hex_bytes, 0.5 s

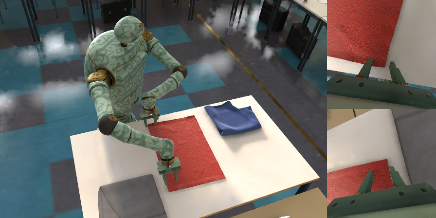R 89 1299 810, 17 95 -28, -96 9 -27, 46. L -26 1309 1202, 6 100 2, -96 7 -26, 46. Base. Camera 2150, 3 70 71, 100 -4 0

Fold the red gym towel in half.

7CD8388A480080080095D80B805895800800800942800800800
